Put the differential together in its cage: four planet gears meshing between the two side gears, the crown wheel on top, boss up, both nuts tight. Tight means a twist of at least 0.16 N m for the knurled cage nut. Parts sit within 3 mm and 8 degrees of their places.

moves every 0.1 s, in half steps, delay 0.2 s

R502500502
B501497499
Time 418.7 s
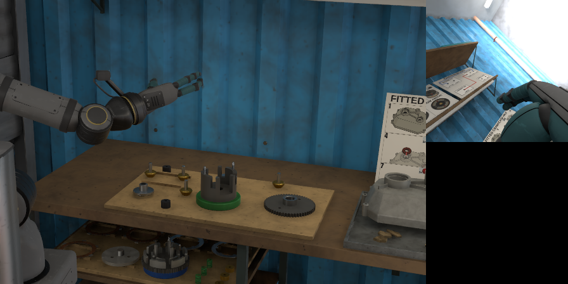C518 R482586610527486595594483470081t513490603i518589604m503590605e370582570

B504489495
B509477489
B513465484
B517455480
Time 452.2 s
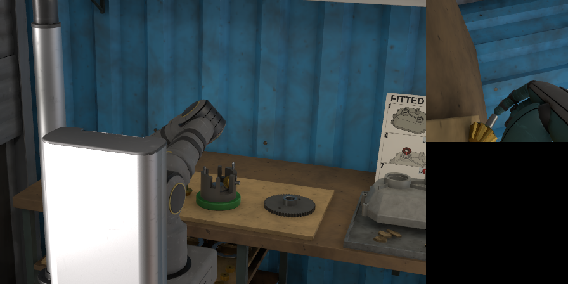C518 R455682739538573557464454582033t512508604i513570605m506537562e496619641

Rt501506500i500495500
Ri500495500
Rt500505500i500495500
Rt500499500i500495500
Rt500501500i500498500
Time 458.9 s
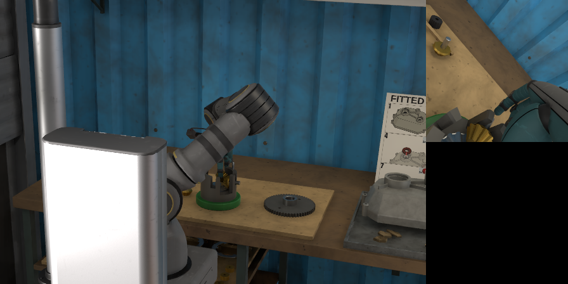C518 R510666697500600498527502596033t513508604i513570605m506536562e522597598

R423460516468474461500
R390492520453466448500
R379530522444462441500
R388562519442462443500
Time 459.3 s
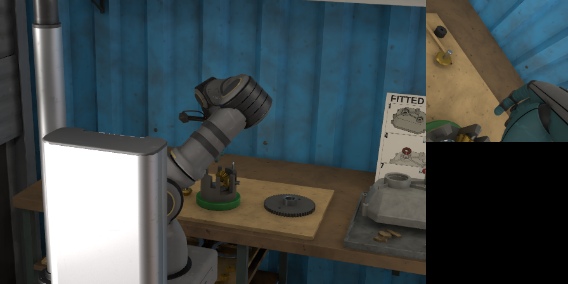C518 R503657698515598486518511598033t513508604i513570605m506536562e514594607

R417576514449470452500
R446570508461478466500
R471548504477488480500
R488524502
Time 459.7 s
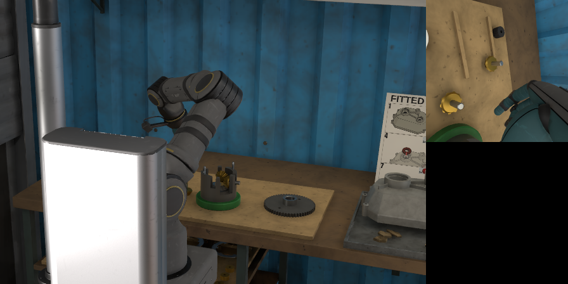C518 R486666701549579463506539592033t513508604i513570605m506536562e501601629

R496508499496498497500
hold
R502500500
hold
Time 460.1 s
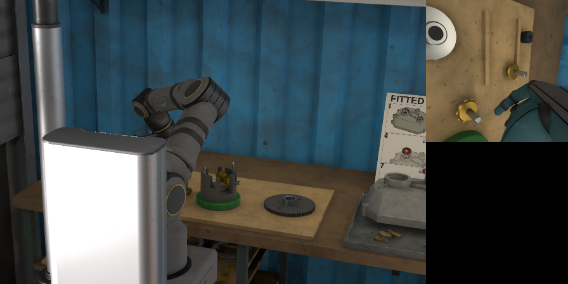C518 R484671701555573459506546589033t513508604i513570605m506536562e498603632

hold
R501514496
R500528488502500500500
R500528474
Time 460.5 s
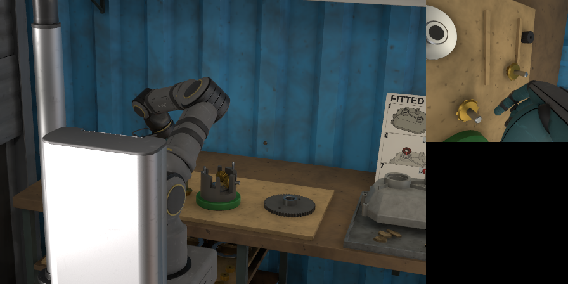C518 R484671701555573459505546589033t513508604i513570605m506536562e498604632

R500516462
R499506451
R500502449e518480474
R498500457
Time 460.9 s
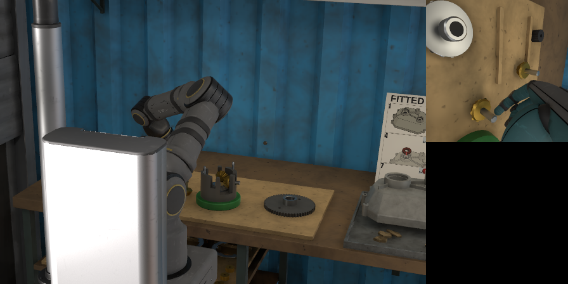C518 R484675695555573460505545589033t513508604i513571605m506536562e500602630

R500498472
R501492496
R503488519
R503490535
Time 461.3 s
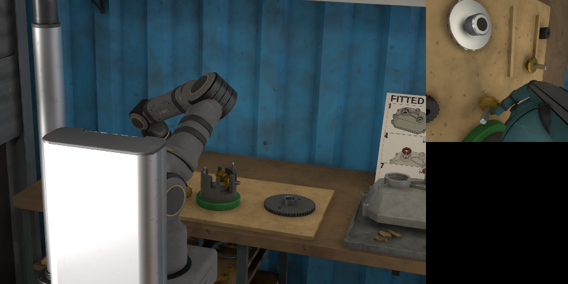C518 R483675690555573460505545589033t513508604i513571605m506536562e502599627

R504496541
R503508535
R503516523
R500514510
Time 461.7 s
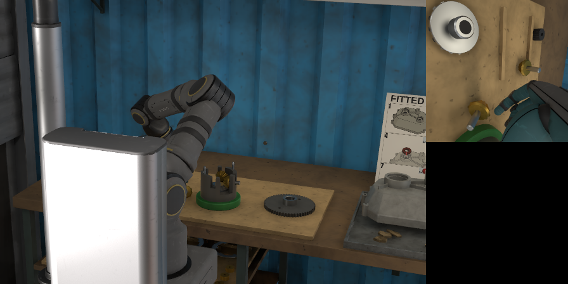C518 R484674696555573459506545589033t513508604i513571605m506536562e500602630

hold
hold
hold
R502508498500496500500
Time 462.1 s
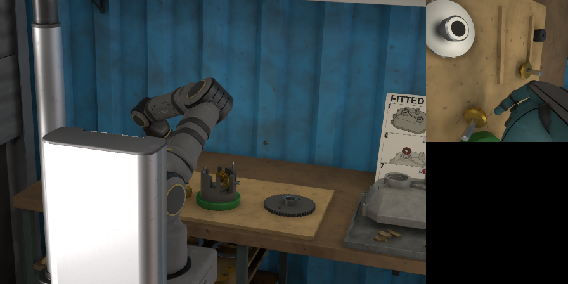C518 R484676697555573459505545589033t513508604i513571605m506536562e500604631

R503514496500492500500
R503524492500490500500
R501526492
R501526492
R501520494
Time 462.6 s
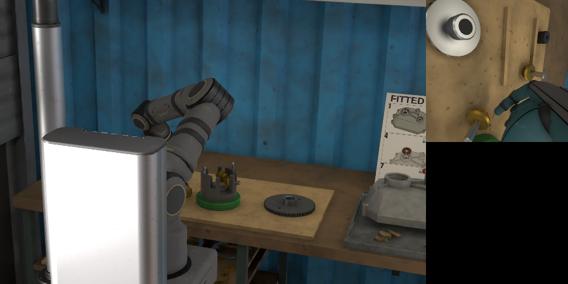C518 R484679697557573462502545589033t513508604i513571605m506536562e501604631

R503512496
hold
hold
Rt500504500i500497500
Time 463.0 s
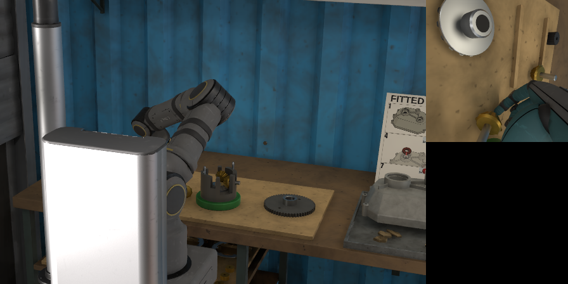C518 R484682696557573462501545589033t513508604i512570605m506536562e501605632

Rt500506500i500495500
Ri500495500
R500500500t500500501i500495500
R500500500t500499500i500495500
Rt500501500i500499500
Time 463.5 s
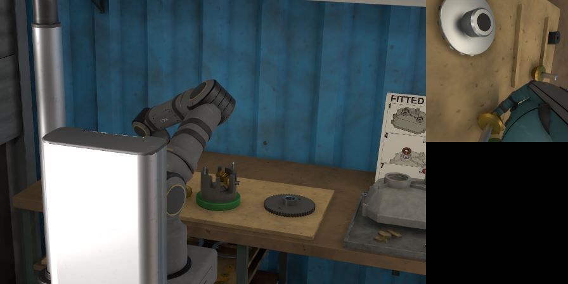C518 R484682696557573462501545589027t513511604i512566605m506536562e501605632

Rt501507500i501497500
Rt501511499i501493499m500500498
Rt501512498i501490498m500500497
hold
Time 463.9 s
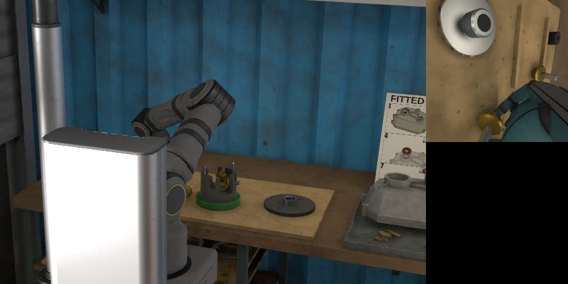C518 R484682696557573462501545589026t513512605i513564605m506536562e501605632

Rt501512498i501489498m500500497
Rm500500497
hold
Rm500500497
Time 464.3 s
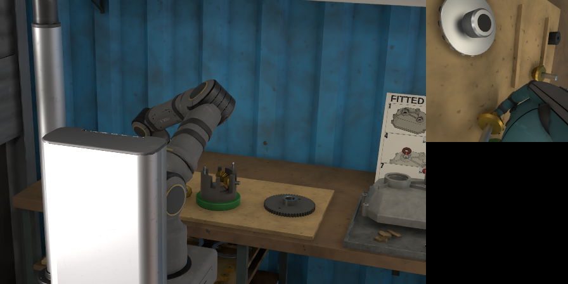C518 R484682696557573462501545589025t513513604i513564605m506537558e501605632

hold
hold
R502490500m500500498
R502478498502500502500
R505448497505502505500
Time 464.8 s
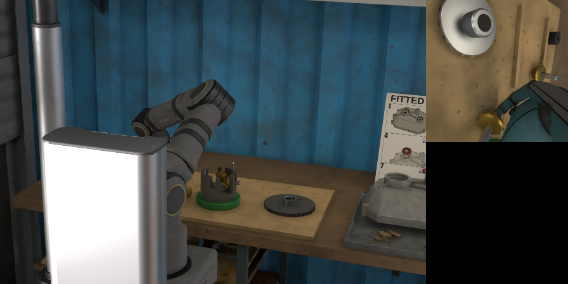C518 R484682696557573462501545589025t513513604i513564605m506537555e501605632

R509420493511506508500m500501499
R514392490518510513500
R521376483526514518500e525440419
R534372475533520525500
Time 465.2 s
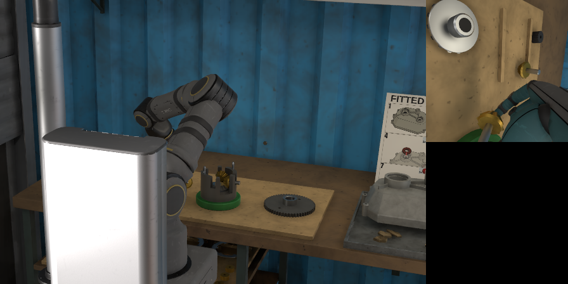C518 R485670695553577465502540592025t513513604i513564605m506537553e503598625

R548380463538526532500
R566408451542532541500
R576444443544536545500
R580492441541538547500
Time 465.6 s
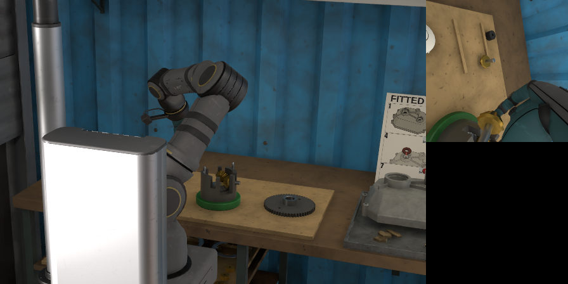C518 R491650690534592478510520597025t513513604i513564605m506538553e508588605

R573528446538536544500
R555540460527528536500
R534534473518518525500
R516520486508510513500
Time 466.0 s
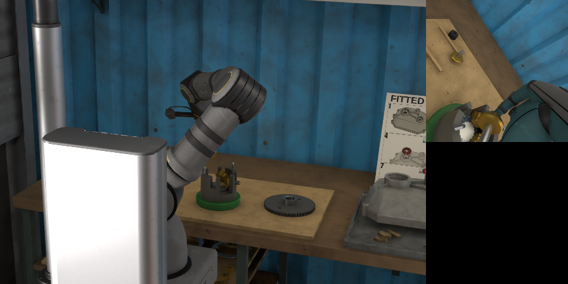C518 R503652681506600496527502596025t513513604i513564605m506538553e516590583

hold
hold
hold
hold
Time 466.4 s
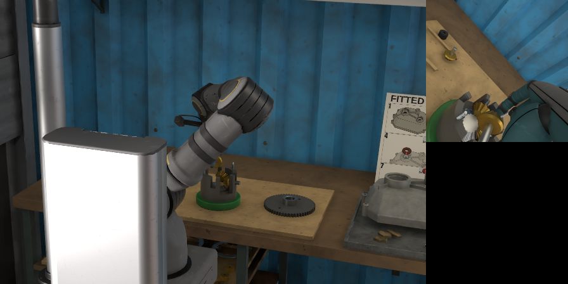C518 R504655679500600500531500595025t513513604i513564605m506538553e518591579

R500510502502502498500
R500522500504502499500
R500538500507504497500
R500548500509506497500
R500550500506504499500
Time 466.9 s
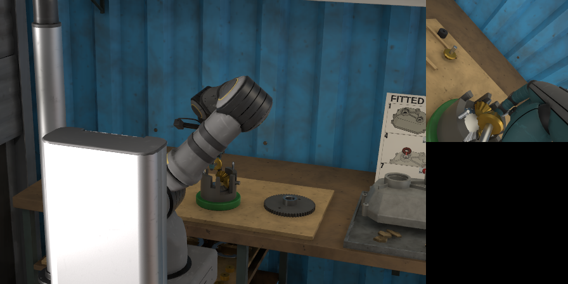C518 R505658680501600502533498595025t513513604i513564605m506538553e517590580

R500548500
R500542500
R500536500
R500526500
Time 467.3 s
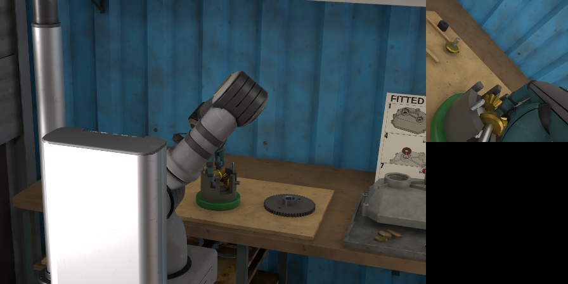C518 R504667680501600505534495594025t513513604i513564605m506538553e515588583

R500518500
hold
hold
hold
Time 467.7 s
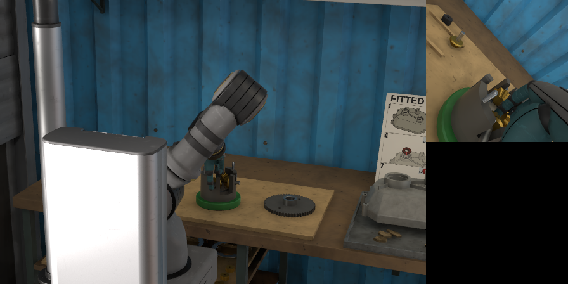C518 R504671680501600505534495594025t513513604i513564605m506538553e515588585

Rt501509499i501492499
Rt500503500i500497500
Rt500499500i500501500
Rt500499500i500501500
Rt500498500i500502500
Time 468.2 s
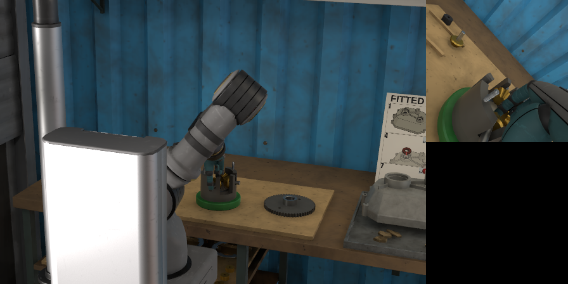C518 R504671679501600505534495594027t513512604i512564605m506538553e515588585

Rt500498500i500502500
Rt500496500i500504500
hold
Rt500499500i500503500m500499503
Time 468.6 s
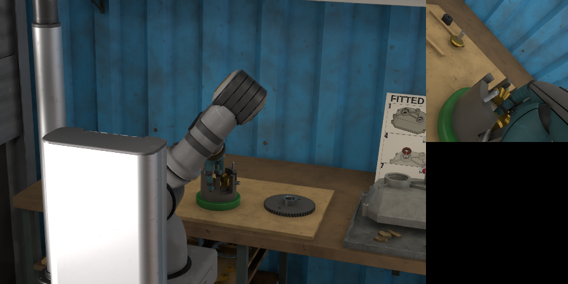C518 R504671680501600505534495594031t513509604i512567605m506538553e515588585

Ri500502500m500500505
R502498500m500500505
R502488500m500500505
R502472500m500500504
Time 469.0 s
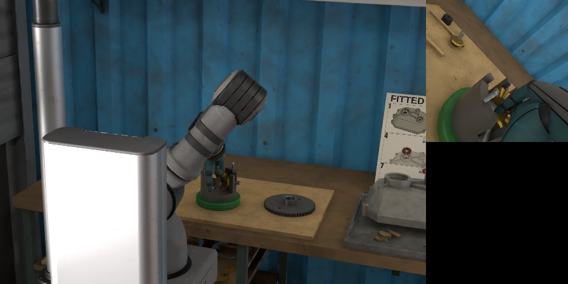C518 R504671680501600505534495594033t513508604i512570605m506537557e515588585

R500448502m500499504
R497430506502504502500
R490424527507518509500
R478432553513534520500
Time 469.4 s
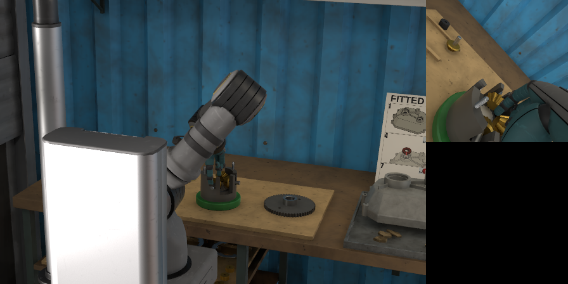C518 R504663680501600505535495594033t513508604i512570605m506536562e514588581

R462450587518552531500
R451468612520566541500
R444486625521572548500
R442502631518574553500e478526628
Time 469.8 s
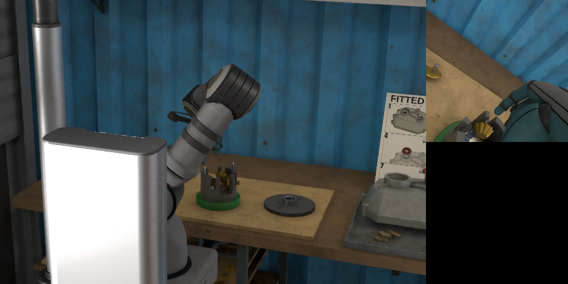C518 R499654692488598515559495581033t513508604i512570605m506536562e510585591

R444526629515574559500e494552635
R447550623511574562500e498572633
R453576606506570564500
R463588585503562561500
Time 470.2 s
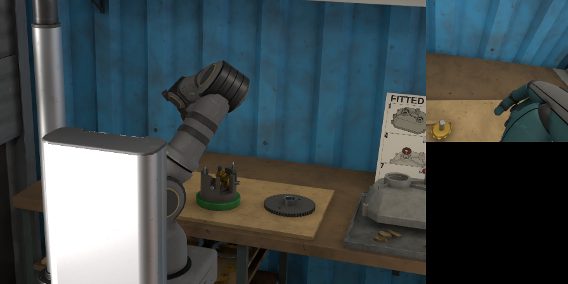C518 R488656715466588534587515548033t513508604i512570605m506536562e508592613

R475580555500546551500
R487560532501530535500
R496534514501516518500
R499516504
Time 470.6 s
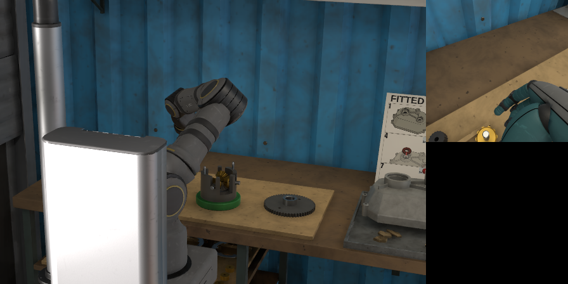C518 R482669728453575547588542521033t513508604i512570605m506536562e508604627

hold
hold
hold
R498516498
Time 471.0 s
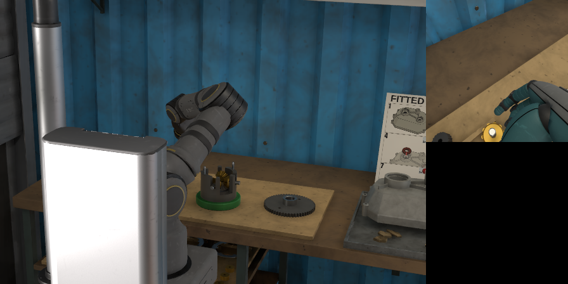C518 R482671728452573549587545518033t513508604i512570605m506536562e508605627

R490528497500500502500
R477528492
R463516490
R455506489
R453502489
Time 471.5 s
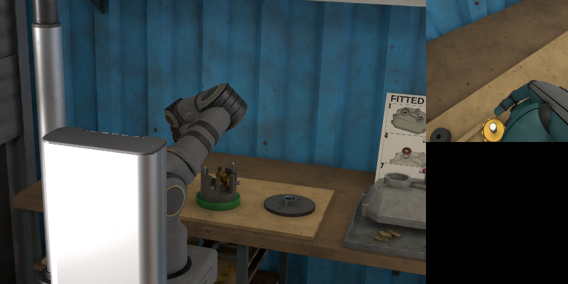C518 R480675728451573549587546518033t513508604i512570605m506536562e507606629

R459500490
R473498492
R496492499
R519488505
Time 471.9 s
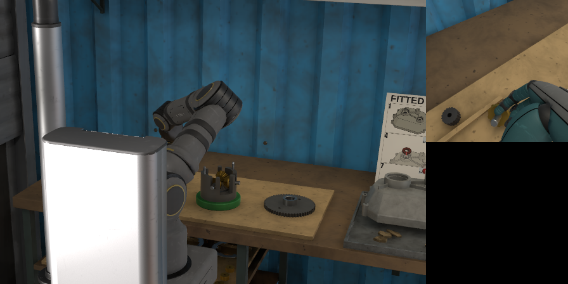C518 R472675726451573549587546518033t513508604i512570605m506536562e504604630

R537490508
R541496508
R533508507
R524516504
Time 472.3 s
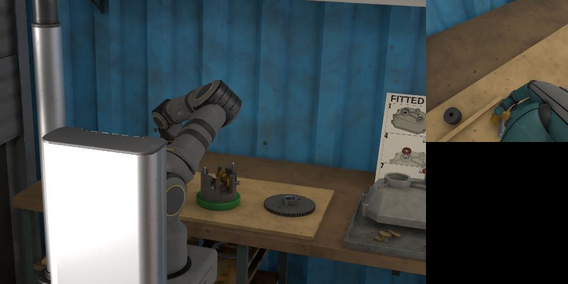C518 R475674727451573549587546518033t513508604i512570605m506536562e506605629

R512514502
hold
hold
hold
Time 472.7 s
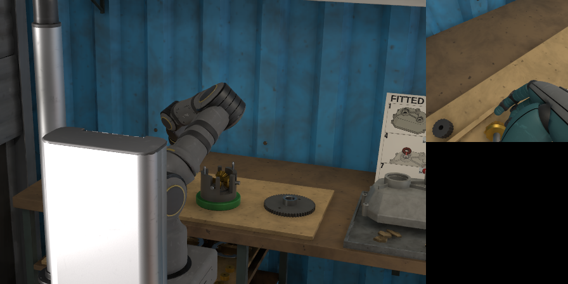C518 R478676727451573548587546518033t513508604i512570605m506536562e507606629

R504502499500488498500
R505504497498472498500
R507510495498456498500
R507514495500448500500
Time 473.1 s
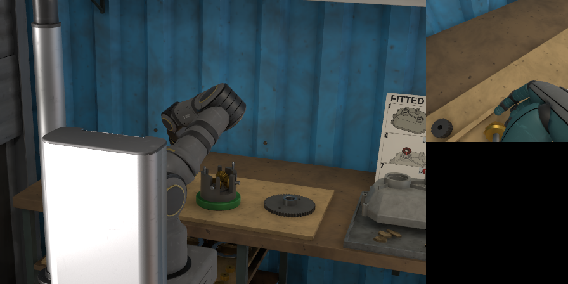C518 R479676727449573545586545524033t513508604i512570605m506536562e508606628

R503522494502458502500
R499524494502474502500
R497522495
R497518495
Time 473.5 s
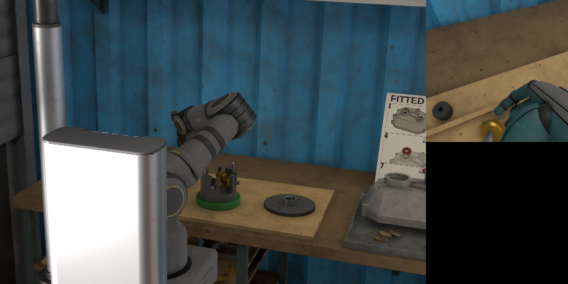C518 R479680726439573531577545544033t513508604i512570605m506536562e514611627

hold
hold
R500502500
hold
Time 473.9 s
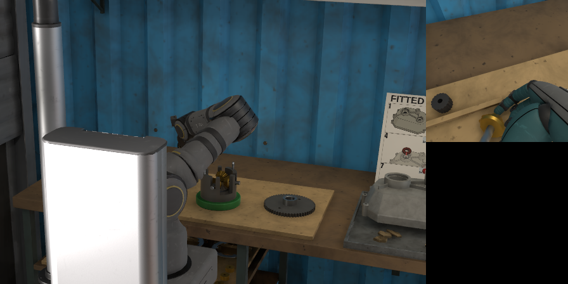C518 R478682725439573531577545546033t513508604i513570605m506536562e514612627

hold
Rt500503500i500497500
Rt500505500i500495500
Rt500505500
Rt500505500i500495500
Rt500499500i500495500
Rt499500500i500499500
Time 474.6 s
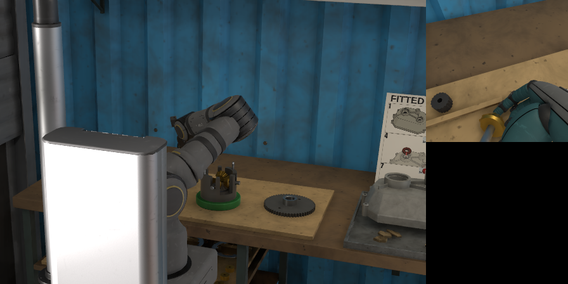C518 R478682725439573530577545545027t513511604i513566605m506536562e514612627

Rt500505500i500496500m500500499
Rt501511499i501493499m500500498
Rt501513498i501490498m500500497
Rt501511498
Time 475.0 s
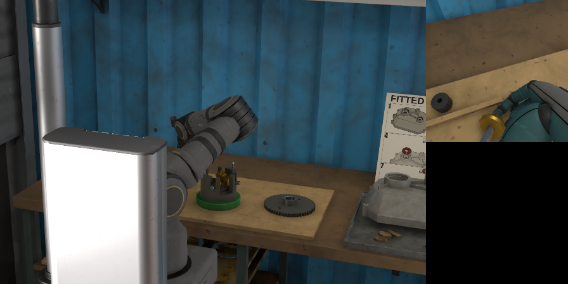C518 R478682725439573530577545545026t513511605i513564605m506536562e514612627

Rt501512498i501489498m500500497
hold
Rt500512499m500500497
hold
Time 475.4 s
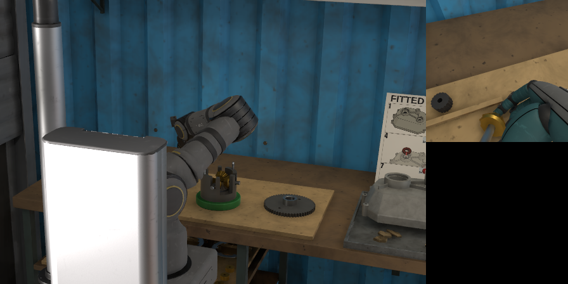C518 R478682725439573530577545545025t513513604i513564605m506536558e514612627

hold
R502486498m500500497
R503470496496502497500
R507436491487508492500
R513408480476518484500
